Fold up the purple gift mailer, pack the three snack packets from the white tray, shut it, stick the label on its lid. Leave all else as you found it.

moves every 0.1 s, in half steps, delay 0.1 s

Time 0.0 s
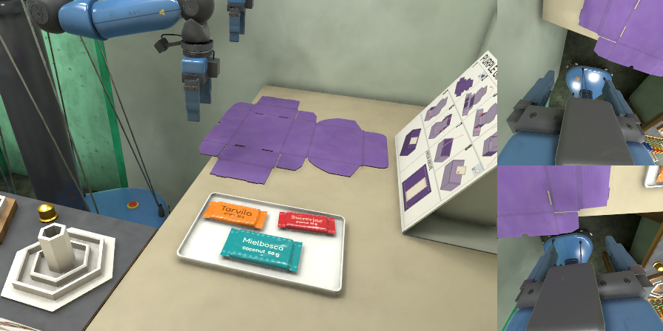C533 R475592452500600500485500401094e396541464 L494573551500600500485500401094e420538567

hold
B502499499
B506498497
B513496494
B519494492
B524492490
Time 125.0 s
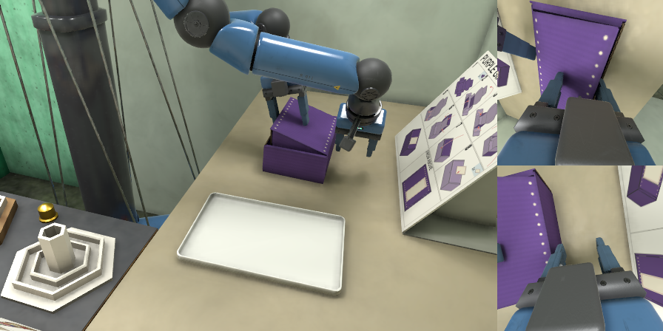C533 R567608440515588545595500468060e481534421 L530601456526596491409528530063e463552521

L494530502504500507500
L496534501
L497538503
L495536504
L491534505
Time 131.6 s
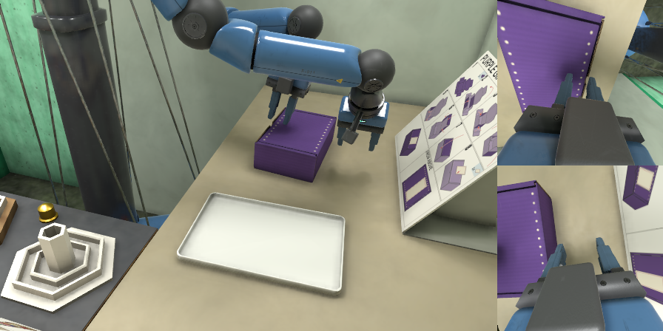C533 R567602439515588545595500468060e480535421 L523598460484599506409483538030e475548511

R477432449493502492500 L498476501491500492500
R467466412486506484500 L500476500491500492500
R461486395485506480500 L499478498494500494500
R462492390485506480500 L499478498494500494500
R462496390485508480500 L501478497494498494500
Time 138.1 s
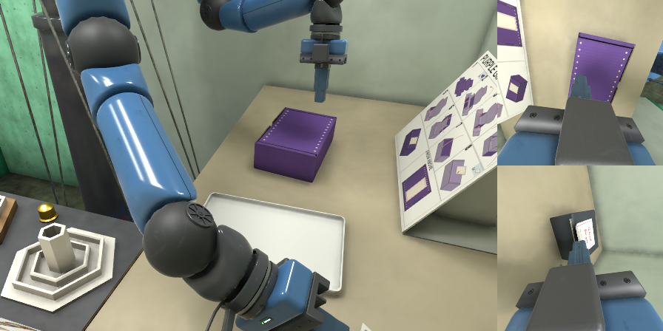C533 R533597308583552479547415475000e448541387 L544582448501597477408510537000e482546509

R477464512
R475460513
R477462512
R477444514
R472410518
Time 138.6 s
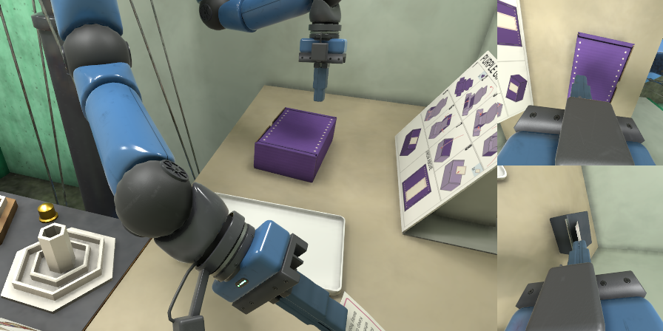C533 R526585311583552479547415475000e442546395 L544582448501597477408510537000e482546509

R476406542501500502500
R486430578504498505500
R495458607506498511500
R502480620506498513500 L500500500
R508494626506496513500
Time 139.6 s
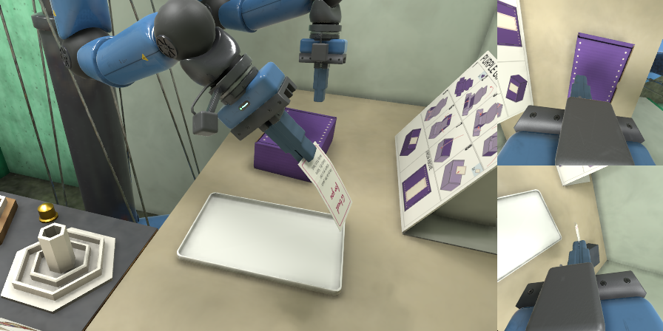C533 R524568365572568486563428470000e428552424 L543582448501597477408510537000e482546509

R506500627506496511500
R506508627
R505514625501496497500
R505520623498496486500
R504524621493498479500
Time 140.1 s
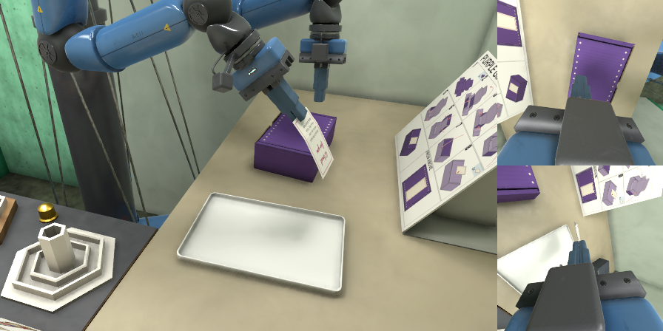C533 R526569399569571489566431470000e415551430 L544582448501597477408510537000e482546509

R504528619491496478500
R505532618490496476500
R506532620492496475500
R507532622492496477500
R506532620491496480500
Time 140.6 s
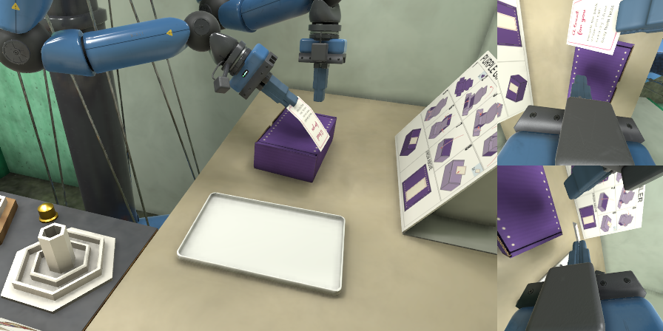C533 R527577432583554484550416478000e401548419 L543582448501597477408510537000e482546509

R506526608491496480500
R504522587494496483500
R500514559497496491500
R500506525499498496500
hold
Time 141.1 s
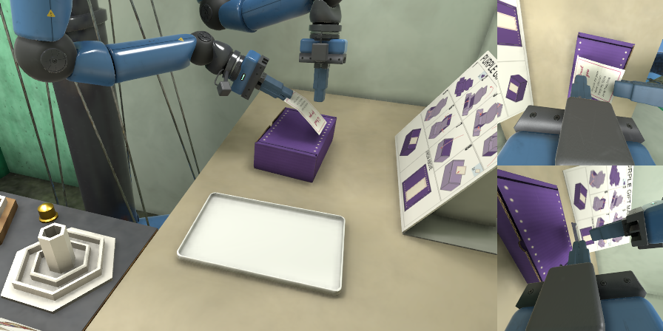C533 R528582455590540483537409484000e413550414 L544582448501597477408510537000e482546509

hold
hold
hold
hold
R500502500
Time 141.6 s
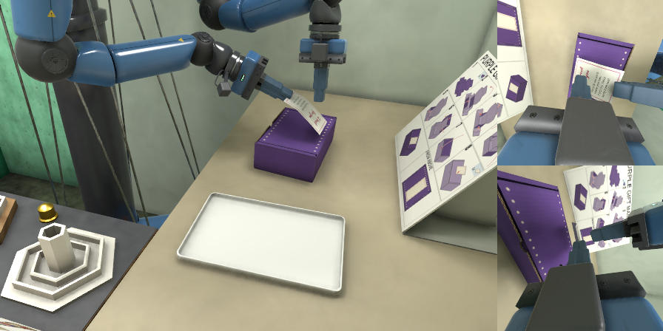C533 R528583454590540483537409484000e413550414 L543582448501597477408510537000e482546509

hold
hold
hold
R495522497500498500500 L500518500
R488544496 L499538503500498500500
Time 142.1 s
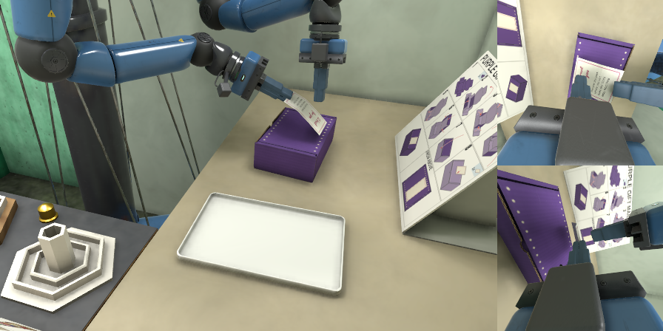C533 R528585454590540484538409484000e413550414 L544583448501597477408510537000e482546509

R485544499501498502500 L497542503
R482536504501498504500 L498538501
R483534506502500506500 L498536501
R487534506502500506500 L496536501
R491534505502500506500 L496536501
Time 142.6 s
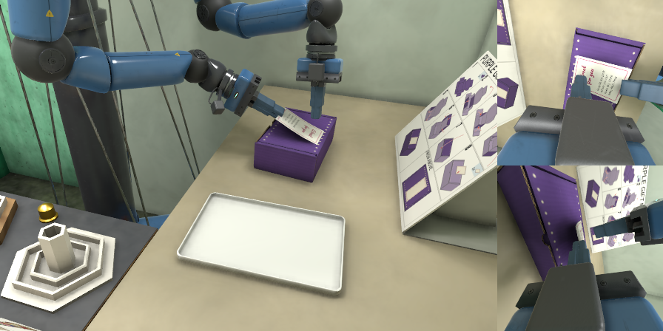C533 R524595455589543485540410484000e413550413 L543594449501597477407510536000e480547511

R494534502502500506500 L498536501
R498520501 L499534503
L498530501
L498524501
L498516501
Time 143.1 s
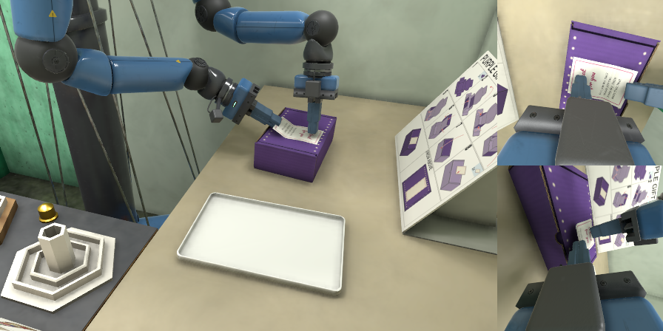C533 R523601455588545485543411483000e414550414 L543603449502597477407510536000e479547511

hold
hold
R500498500500500500513
R500496500
hold
R496494501
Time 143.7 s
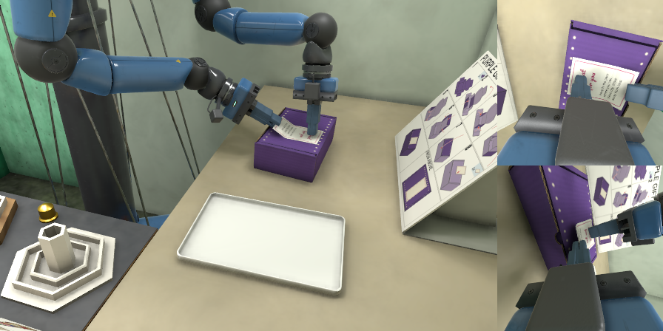C533 R523600455588546486543411482008e414550414 L542604449502597477407510536000e479547511

R482486508
R464478512
R461480504 L500496500
R478488499 L500488500
L500488500
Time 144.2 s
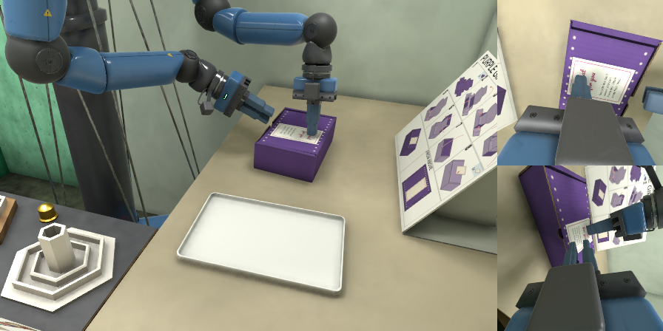C533 R516596457588546486543411482013e411549409 L542603449502597477407510536000e479547512

hold
hold
hold
R491496467 L468498513
R484494432 L440500524
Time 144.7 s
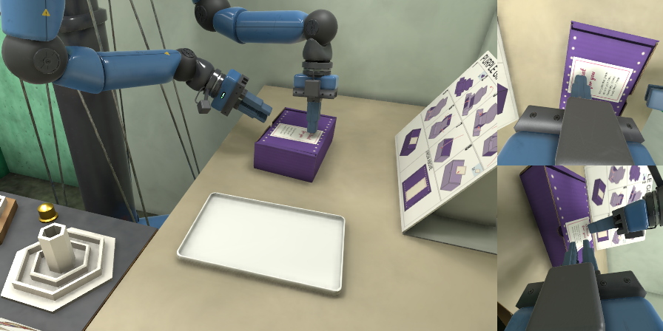C533 R516596457588545485543411483013e411549409 L542602449502597477407510536000e479547512

R473492418 L453510518
R467490418 L481518506
R466490416 L498514501
R469488418 L502504499
R472484427 L502494499
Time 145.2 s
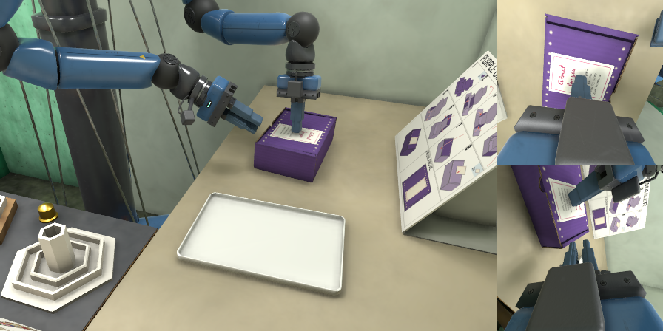C533 R508593433588546486543412482013e387541406 L533604452502597477407510536000e471550517

R476482440 L496484501
R486488465 L468486513
L443496525
L456510519
L485520505
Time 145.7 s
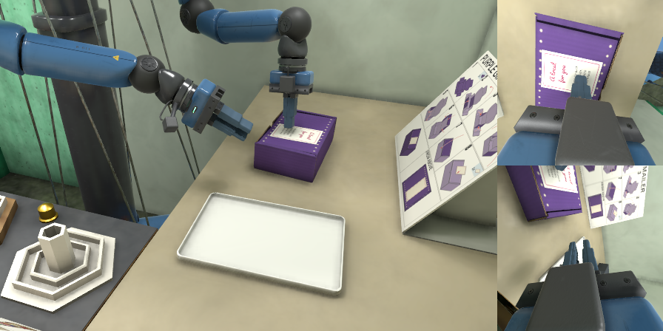C533 R504590423588546486543411482013e378537414 L527602455502597477407510536000e466551521

L498518501
R501500497
hold
R500500500 L502504499
hold
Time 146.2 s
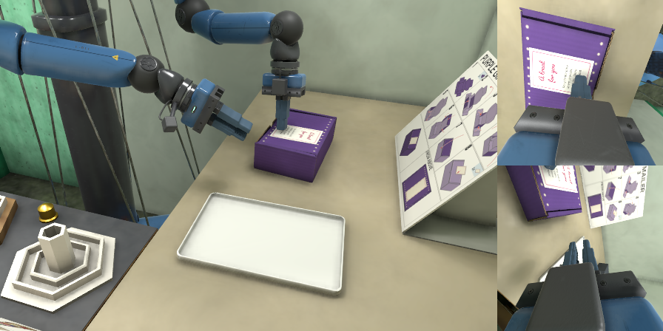C533 R503590422588545486543411482013e378537415 L525604456502597477407510536000e464551522

hold
R498494494500500500540 L501466504500500500540
R496488489500500500540 L504432513499500498540
R496486487500500500540 L507430540502500493540
R494486489500500500540 L506446568507500489540
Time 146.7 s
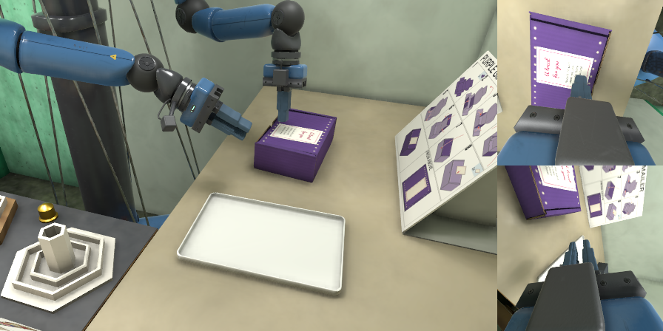C533 R503589421588546486543411482014e376536418 L526595458503597477407511536008e463552524

R494486489500500500539 L508456582510500486540
R494484489 L509462585510498484531
R494486487 L511464585510498484500
R496488487 L511464585510498486500
R496486487 L512462587510498486500
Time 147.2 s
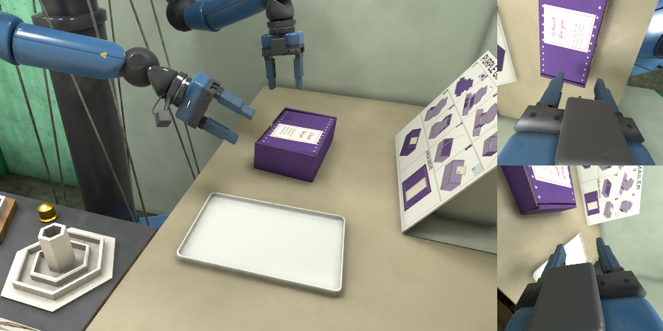C533 R501585418588546486543412482060e374535423 L527584478515597484409520536060e455552530

R496486489 L510466581508500487500
R497492492 L504480551506500492500
hold
R500500500 L501498502
hold
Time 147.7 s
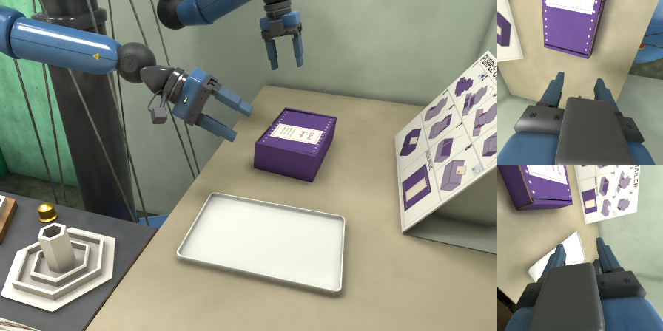C533 R500583416588546486543411483060e372534429 L529577494524596489411526537060e449552533

hold
hold
hold
hold
hold
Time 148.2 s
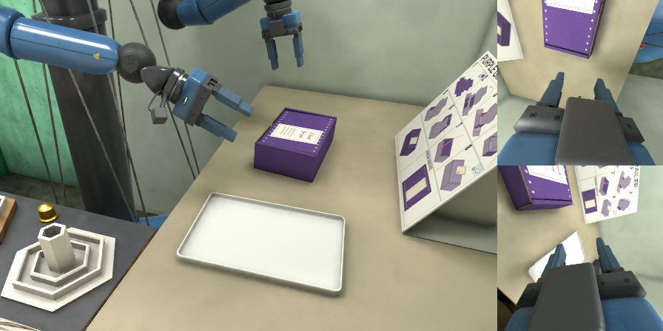C533 R501583416588546486543411482060e372534429 L529577494524597490411526537060e449552533

hold
hold
L500500500
hold
hold
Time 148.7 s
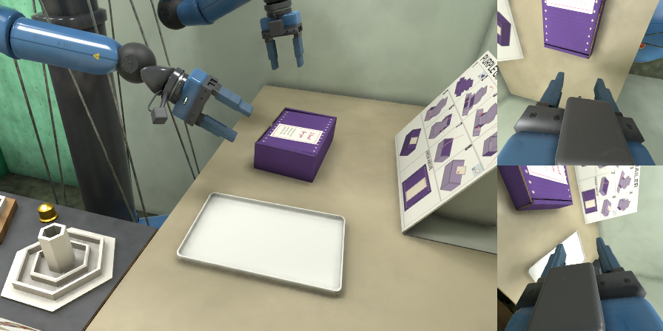C533 R501583416588546486543411482060e372534429 L529577494524597490411526537060e449552533

L500500500
hold
hold
hold
hold
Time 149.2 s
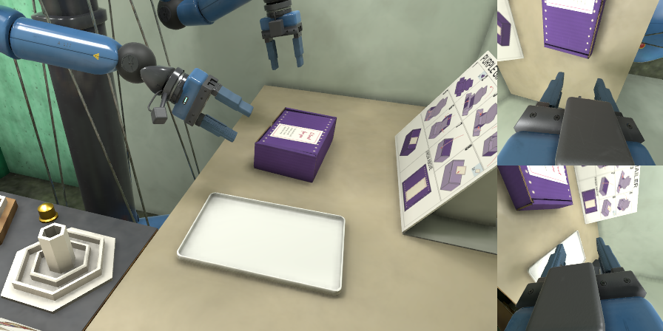C533 R501583416588546486543411482060e372534429 L529577494524597490411526537060e449552533

done
